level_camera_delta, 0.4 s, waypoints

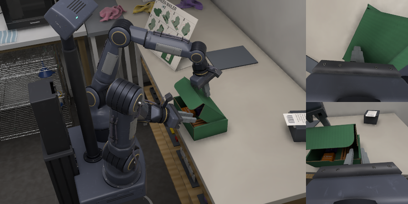R 91 986 1180, 86 42 29, 33 -1 -94, 22. L 170 973 1323, 20 98 7, -74 19 -64, 0. Base. Camera 1109, -4 60 80, 100 7 0

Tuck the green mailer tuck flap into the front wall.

R450470510492501525495 L498504500500500500501 B500499500
